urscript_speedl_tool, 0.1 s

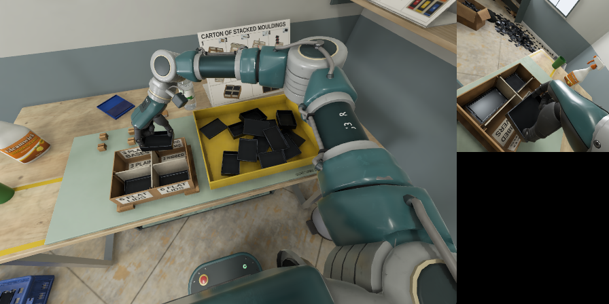R -224 431 342, 1 100 -5, -87 -2 -49, 48, tips 8 3 124, 19 89 126, 6 44 74, -10 40 66, -21 39 60. Base. Camera 577, 0 83 56, 100 0 0

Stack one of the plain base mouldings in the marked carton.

speedl(in_tool([-0.056, 0.209, 0.010, 0.07, -0.10, -0.62]), a=5)
rq_move(76)
set_thumb([0.000, 0.000, 0.000])
set_index([0.000, 0.000, 0.000])
set_middle([0.000, 0.000, 0.000])
set_ring([0.000, 0.000, 0.000])
set_little([0.000, 0.000, 0.000])
set_base([0.000, 0.000, 0.00])
